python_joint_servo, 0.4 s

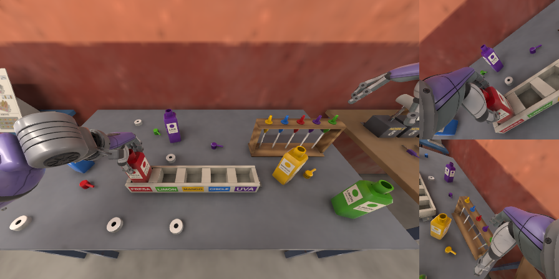R joints 77 72 -14 87 90 -92 -22, 489 -442 288, 0 0 -100, 87 50 0, 96, tips 15 -12 123, 21 106 124, 4 106 125, -13 107 122. L joints 67 70 -42 138 46 -81 59, 437 233 136, 0 1 -100, -100 1 0, 53, tips 15 -12 124, 21 -80 126, 4 -80 125, -13 -79 122. Torso joints 407. Base. Head 0 45. Camera 176 0 490, 71 0 -71, 0 -100 0
right.servo_j([1.351, 1.260, -0.245, 1.523, 1.574, -1.599, -0.393])
right.gripper.move(0.096)
right.move_thumb(0.015, -0.012, 0.123)
right.move_index(0.021, 0.106, 0.124)
right.move_middle(0.004, 0.106, 0.125)
right.move_ring(-0.013, 0.107, 0.122)
left.servo_j([1.170, 1.223, -0.739, 2.407, 0.811, -1.415, 1.025])
left.gripper.move(0.053)
left.move_thumb(0.015, -0.012, 0.124)
left.move_index(0.021, -0.080, 0.126)
left.move_middle(0.004, -0.080, 0.125)
left.move_ring(-0.013, -0.079, 0.122)
torso.move(0.407)
base.move(0.000, 0.000, 0.000)
head.move(0.000, 0.786)

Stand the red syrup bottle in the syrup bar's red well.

left.servo_j([1.202, 1.225, -0.715, 2.414, 0.862, -1.442, 1.016])
left.gripper.move(0.051)
left.move_index(0.021, -0.080, 0.125)
left.move_middle(0.004, -0.076, 0.125)
left.move_ring(-0.013, -0.076, 0.122)
